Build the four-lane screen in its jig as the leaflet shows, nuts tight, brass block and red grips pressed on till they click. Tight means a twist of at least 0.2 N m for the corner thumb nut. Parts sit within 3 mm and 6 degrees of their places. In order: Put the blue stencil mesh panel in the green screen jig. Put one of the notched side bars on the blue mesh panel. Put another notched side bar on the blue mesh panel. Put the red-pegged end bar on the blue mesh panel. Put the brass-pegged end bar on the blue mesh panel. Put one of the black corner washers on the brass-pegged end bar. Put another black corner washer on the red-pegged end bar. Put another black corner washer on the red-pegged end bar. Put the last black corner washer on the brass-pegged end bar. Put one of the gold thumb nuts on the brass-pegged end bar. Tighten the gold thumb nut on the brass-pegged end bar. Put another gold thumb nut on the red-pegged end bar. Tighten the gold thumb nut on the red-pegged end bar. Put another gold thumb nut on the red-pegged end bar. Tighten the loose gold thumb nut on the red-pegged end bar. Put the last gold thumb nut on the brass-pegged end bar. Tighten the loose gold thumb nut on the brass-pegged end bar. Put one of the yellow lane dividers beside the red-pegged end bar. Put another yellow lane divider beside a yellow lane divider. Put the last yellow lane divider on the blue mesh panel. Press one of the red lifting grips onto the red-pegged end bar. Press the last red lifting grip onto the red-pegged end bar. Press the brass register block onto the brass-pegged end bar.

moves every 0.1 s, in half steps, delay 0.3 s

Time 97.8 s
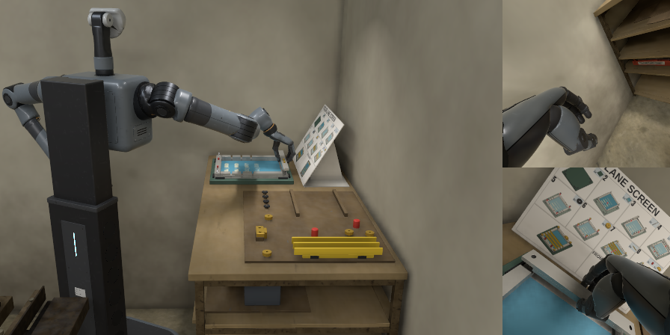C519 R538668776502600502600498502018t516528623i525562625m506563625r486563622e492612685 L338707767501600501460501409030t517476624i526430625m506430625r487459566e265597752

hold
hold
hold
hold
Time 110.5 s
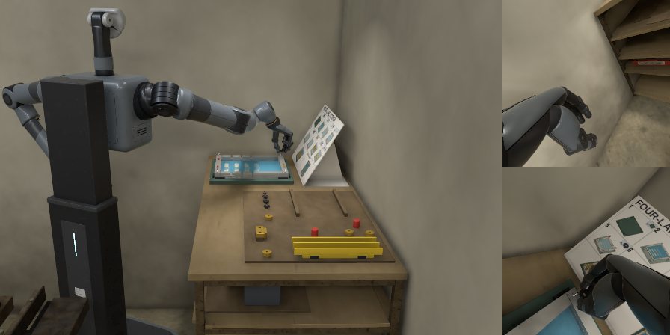C519 R537665803500600501589500546014t517531623i525561624m506561625r486543557e485609705 L338707767501600501460501409030t517476624i526430625m506430625r487459566e265597752

R494502512
R495502509500498500500t500507498
Rt500506498i500498499m500496498
R500500500
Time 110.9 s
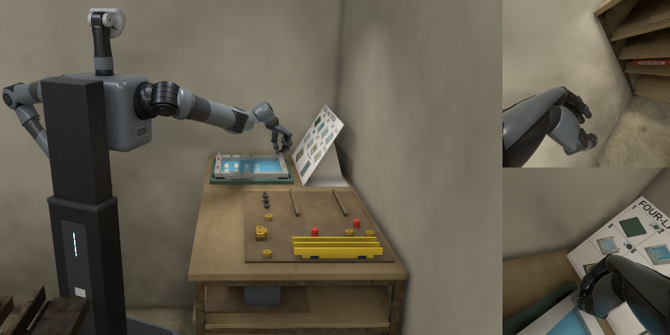C519 R536666805500600501589500546014t517531624i525561624m506562625r486543557e484609707 L338707767501600501460501409030t517476624i526430625m506430625r487459566e265597752

Rt501507498i500498500
Rt501509497i500497499m500495498
Rt501511497i500496499m500494498
hold
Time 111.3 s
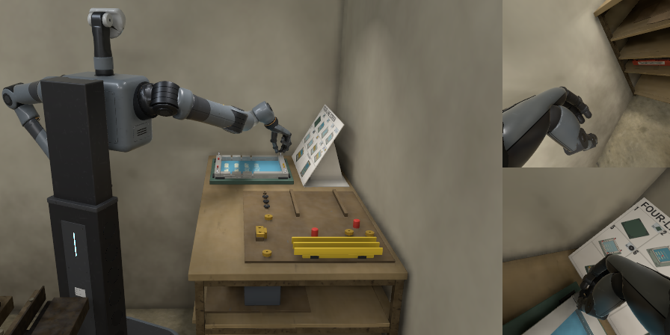C519 R536666806500600500588500547014t517531623i525561624m506562624r486543556e483609708 L338707767501600501460501409030t517476624i526430625m506430625r487459566e265597752

R500502500
R500506500m500493497
R500508500
R500510500
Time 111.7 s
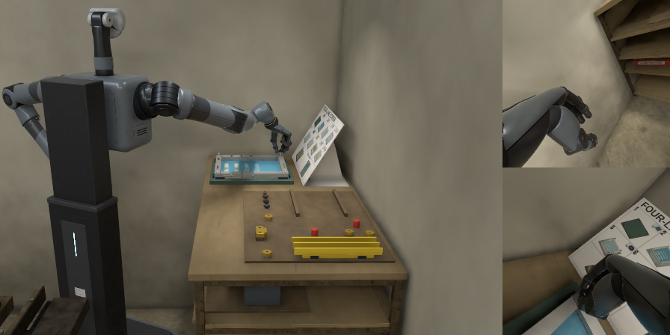C519 R536666806500600500588500547013t517532623i525561624m506562625r486543556e483609708 L338707767501600501460501409030t517476624i526430625m506430625r487459566e265597752

R500512500
R499514498
R502498499
hold
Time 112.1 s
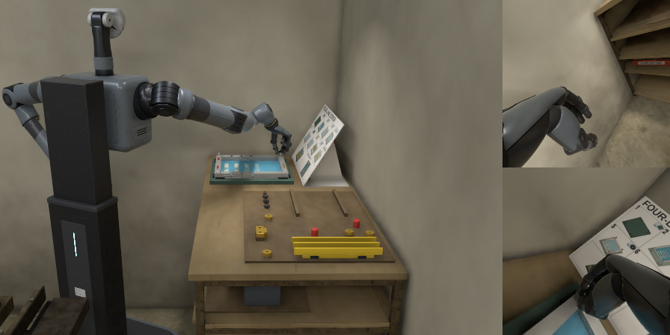C519 R536667806500600501588500547013t517531623i525561624m506561624r486543556e483610709 L338707767501600501460501409030t517476624i526430625m506430625r487459566e265597752

R500494500
hold
hold
hold
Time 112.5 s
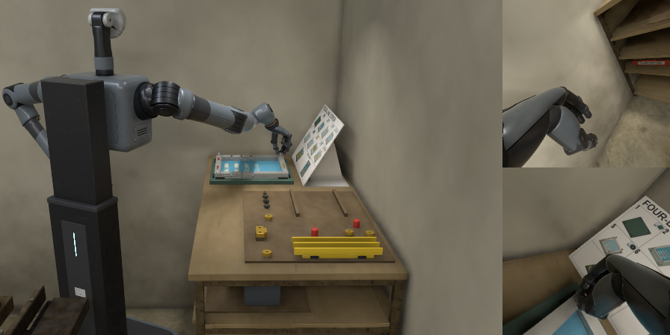C519 R536667806500600500588500547013t517532623i525560624m506562624r486543556e483610708 L338708767501600501460501409030t517476624i526430625m506430625r487459566e265597752

R502498499
R502494499
R502490496
R502490493
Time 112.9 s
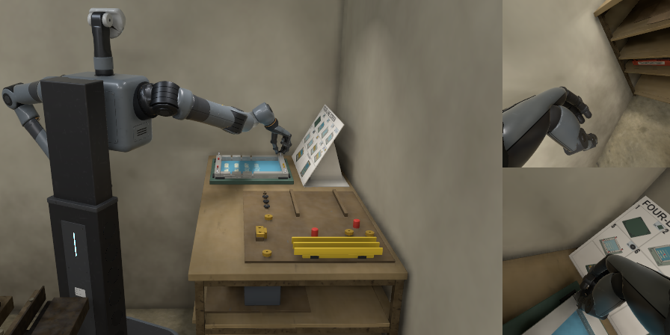C519 R536667806500600500588500547013t517532623i525560624m506562624r486543556e483610708 L338707767501600501460501409030t517476624i526430625m506430625r487459566e265597752

R504494492
R505496493
hold
hold
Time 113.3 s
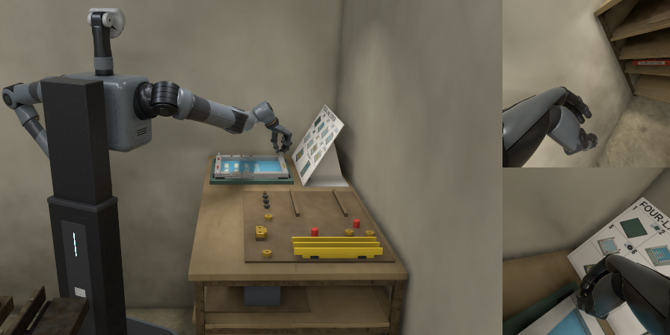C519 R537666804500600500588500547013t517532623i525560624m506562624r486543556e484609707 L338707767501600501460501409030t517476624i526430625m506430625r487459566e265597752

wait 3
R497502502500502500500
R495504507
R495504509t499509498
R496504508
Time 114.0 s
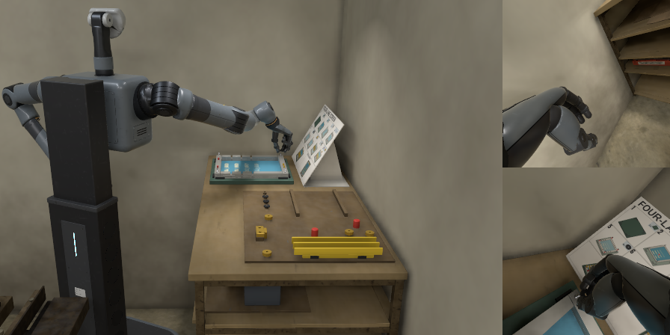C519 R537665804500600500588500547013t517532623i525560624m506562624r486543556e484609707 L338707767501600501460501409030t517476624i526430625m506430625r487459566e265597752

hold
hold
Rt500508498i500499500
Rm500494498
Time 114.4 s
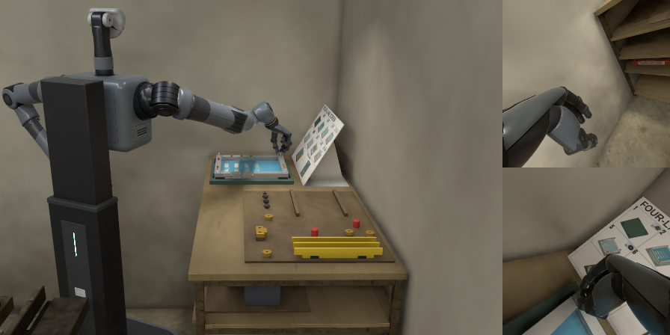C519 R536666806500600500589500546013t517531623i525560624m506562624r486543556e483610708 L338708767501600501460501409030t517476624i526430625m506430625r487459566e265597752

Rt500507498
R498504501i500499500
R500506500t500506498m500495498
R500508500
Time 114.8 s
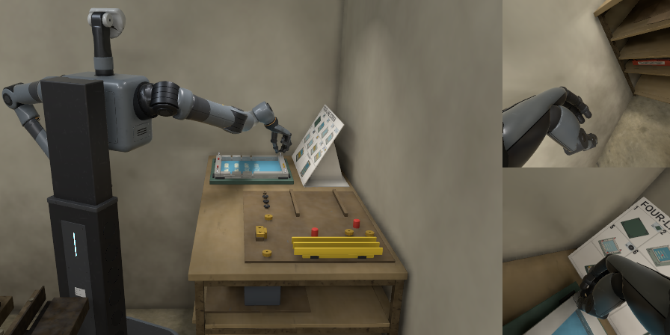C519 R536666806500600500589500546013t516531623i525560624m506562624r486543556e483610709 L338707767501600501460501409030t517476624i526430625m506430625r487459566e265597752

R499510498
R499512498m500494498
R500512500501500502500t501507499
R500508500t501507498
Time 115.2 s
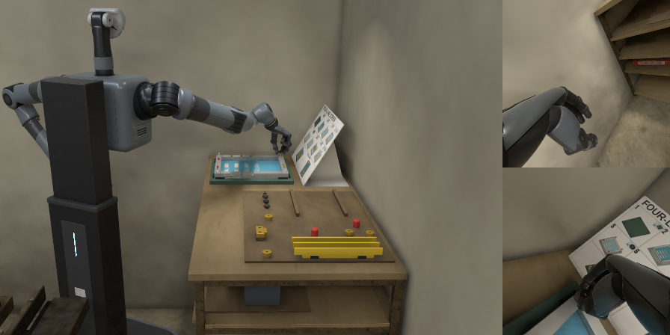C519 R536667806500600500589500546013t516531623i525560624m506562625r486543556e483610709 L338707767501600501460501409030t517476624i526430625m506430625r487459566e265597752

R500504500
hold
hold
Rt500504500i500499500m500497499
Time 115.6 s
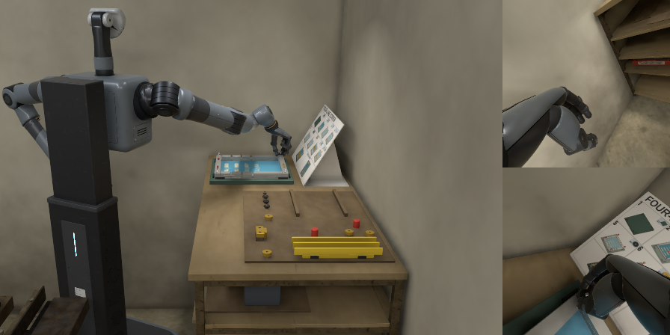C519 R536670806499600501589500546013t517531623i525560624m506562625r486543556e482611709 L338707767501600501460501409030t517476624i526430625m506430625r487459566e265597752

R498500501t500501500i500499500m500499500
Rt500499500i500501500m500501500
Rt500498500i500502500m500501500
R500500500t500498500i500503500m500502500
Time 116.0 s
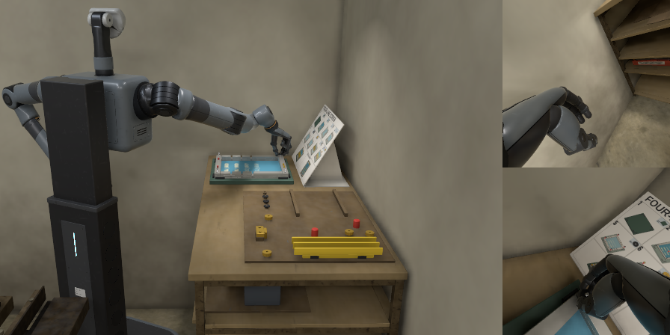C519 R536670806499600501589500546013t517531623i525561625m506562625r486543556e482611709 L338707767501600501460501409030t517476624i526430625m506430625r487459566e265597752

R500498500t500497500i500503500m500503500
R500492500t500494500i501508500m500508500r500499503
R499482498r500499505
R491470492m500504500r500499505
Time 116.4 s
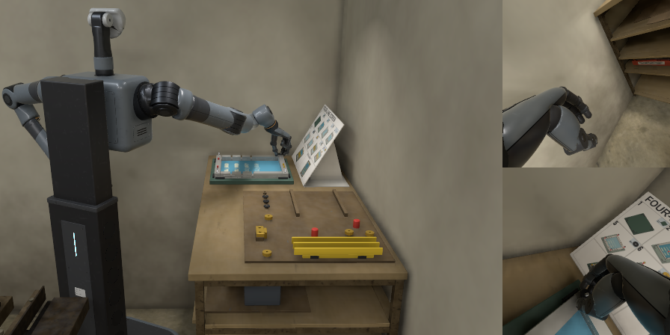C519 R536670806499600501589500546017t517529623i525562625m506564625r486543556e482611709 L338707767501600501460501409030t517476624i526430625m506430625r487459566e265597752

R479466481r500499506
R461474467t500499500r500499505
R444488455r500499504
R436496449e526506433
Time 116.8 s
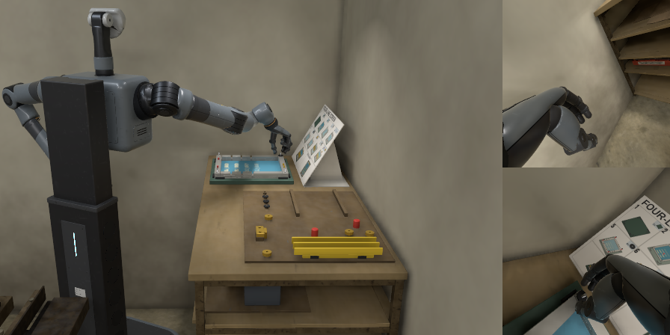C519 R535666805499600501589500546030t517524623i526570625m506571625r487542561e484610707 L338708767501600501460501409030t517476624i526430625m506430625r487459566e265597752

R436498449e522502441
R450500460r500500501
R467502475
R484502490
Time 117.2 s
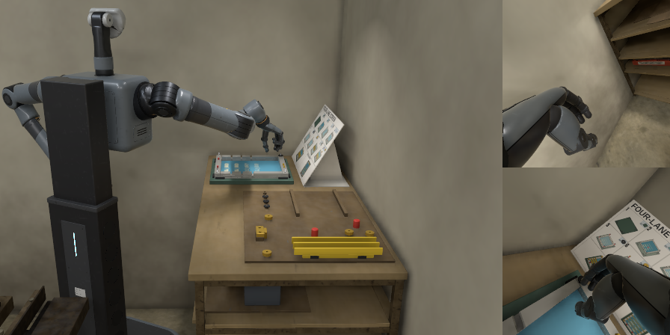C519 R522662795500600502589499546031t517523623i526570625m506571625r487540566e491612690 L338707767501600501460501409030t517476624i526430625m506430625r487459566e265597752

hold
hold
hold
B500500499
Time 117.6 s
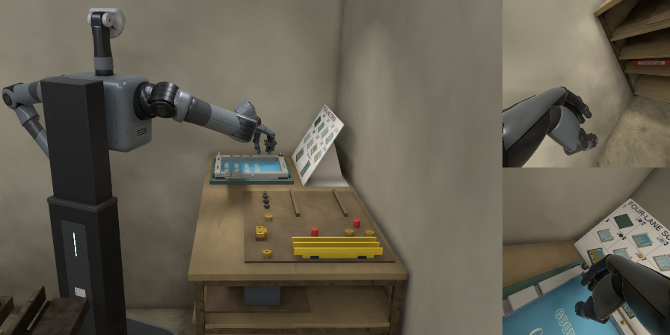C519 R516662791500600501589500546031t517523623i526570625m506571625r487540567e492612687 L338707767501600501460501409030t517476624i526430625m506430625r487459566e265597752

B500500491
B500500475
R503500498 B500500457
R506500495 B500500443
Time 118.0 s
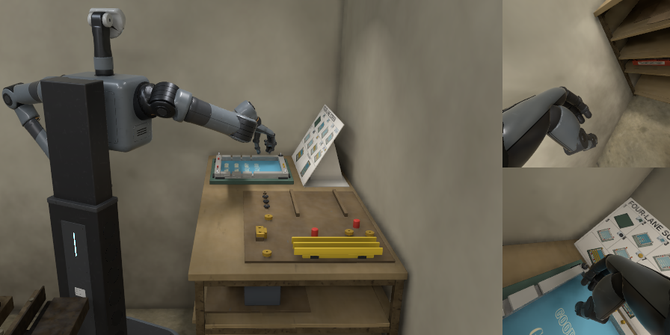C519 R516662790499600501589500546031t517523623i526570625m506571625r487540567e492612687 L338707767501600501459501409030t517476624i526430625m506430625r487459566e265597752

L504498499 B500500435
R502500496500500500500 B500500433
B500500436
B500500444
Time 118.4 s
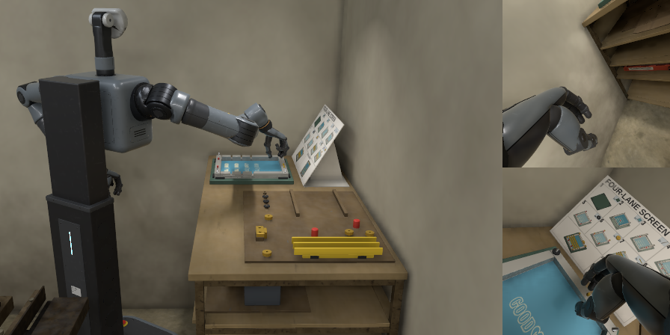C519 R534662765500600501595500531031t517523623i526570625m506571625r487540567e492612666 L354707770501600501445501416030t517476624i526430625m506430625r487459566e279597768

B500500457
R498500501 B500500473
R498500504
R497500505 L496500501
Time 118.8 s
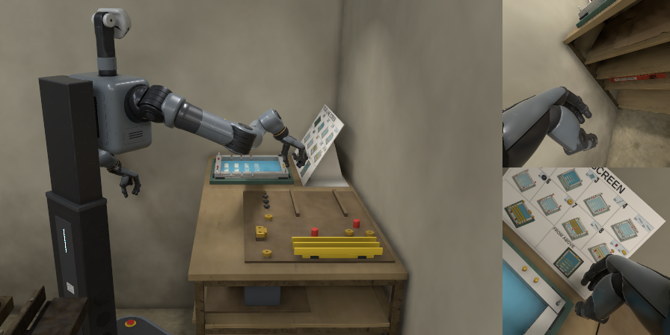C519 R546662737500600501599500516031t517523623i526570625m506571625r487540567e490612649 L370707771501600501433501426030t517476624i526430625m506430625r487459566e293597780

hold
hold
hold
R502500499 L502500499
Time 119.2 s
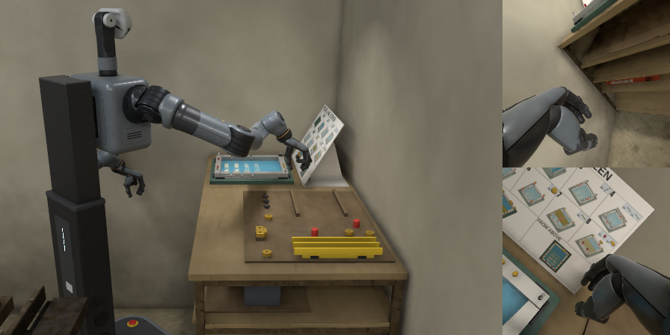C519 R548662732500600501599500513031t517523623i526570625m506571625r487540567e489612643 L372707771501600501430501428030t517476624i526430625m506430625r487459566e299597783

hold
hold
R496498498t500499500i500501500
R489498486500496500500t500494500i501506500m500506500
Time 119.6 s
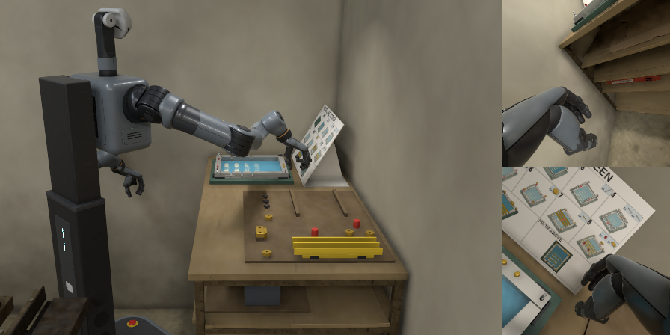C519 R548662732500600501599500513031t517523623i526570625m506571625r487540567e489612644 L372707771501600501431501428030t517476624i526430625m506430625r487459566e298597783

R476496470500492500500
R456494445500484500500
R439490426500474500500
R426492413500466500500e477442378
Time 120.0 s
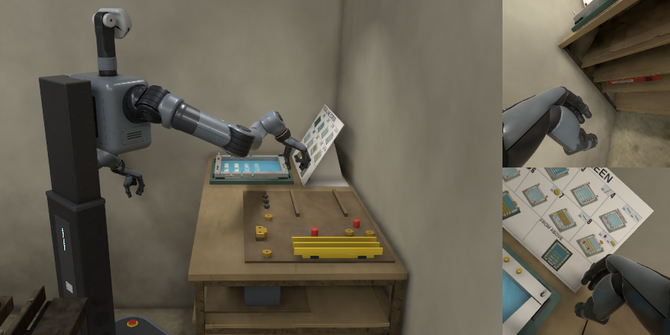C519 R545662729500600501599500516039t517519623i526575625m506575625r487540567e489612639 L372708771501600501431501428030t517476624i526430625m506430625r487459566e298597783

R421496407500464500500
R421506407498462501500
R422516411500462503500
R433536428500468503500
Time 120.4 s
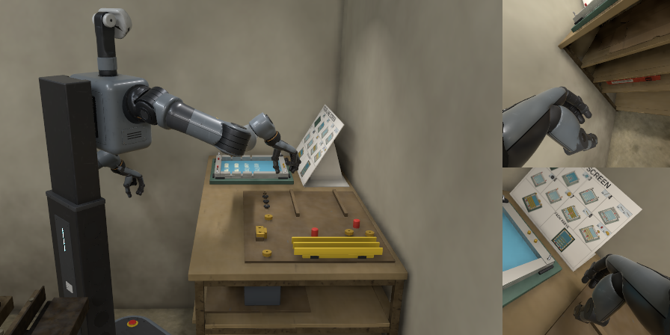C519 R532660714501600501594498535043t517517623i526576625m506577625r487540567e485605620 L372707771501600501430501428030t517476624i526430625m506430625r487459566e298597783

R449552449500474503500
R475552471500484503500
R493540488498494501500
R499522498 L500500500
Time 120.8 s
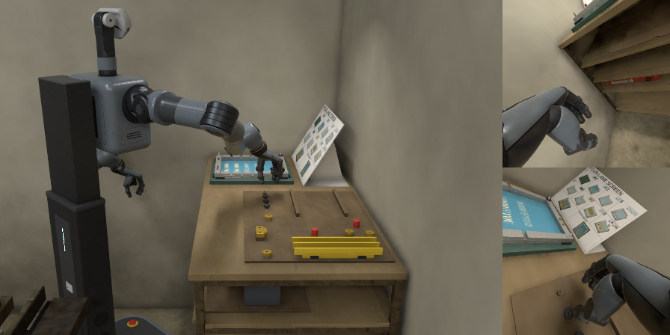C519 R517666697501600501582499558043t517517623i526576625m506577625r487540567e477585601 L372707771501600501430501428030t517476624i526430625m506430625r487459566e298597783

R499508498 L500500500
hold
hold
hold
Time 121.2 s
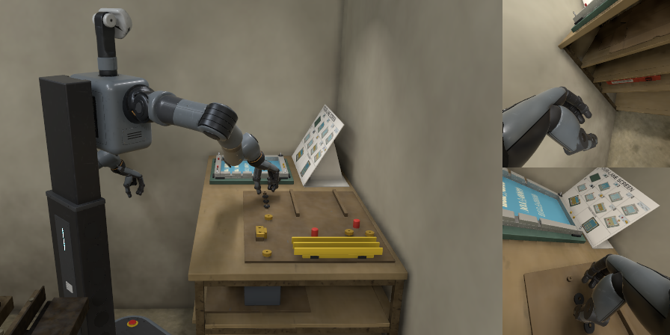C519 R515673695500600500579500562043t517517623i526576625m506577625r487540567e475586599 L372707771501600501431501428030t517476624i526430625m506430625r487459566e298597783

hold
hold
hold
R501498502
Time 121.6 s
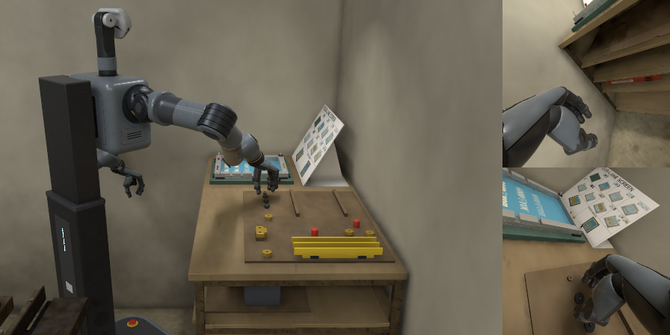C519 R514673694500600500579500562043t517517623i526576625m506577625r487540567e475586599 L372707771501600501431501428030t517476624i526430625m506430625r487459566e298597783

hold
hold
hold
R500512497t500506500i499494500m500494500
R499522496t500511500i499489500m500488500
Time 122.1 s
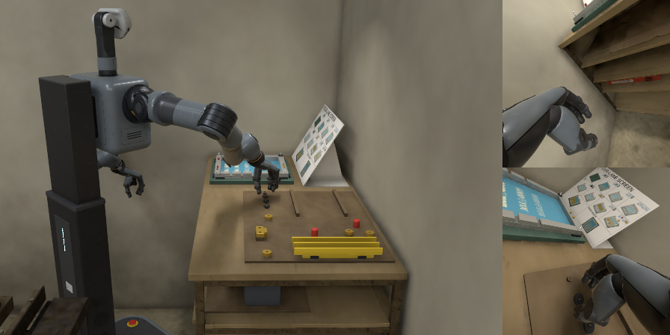C519 R515673694500600500579500562043t517517623i526576625m506577625r487540567e475586599 L372707771501600501431501428030t517476624i526430625m506430625r487459566e298597783

R498524497t500512500i499488500m500487500
R497522500t500510500i499495500m500494499
R500514500t500503500i499494500m500494499
Rt500502500
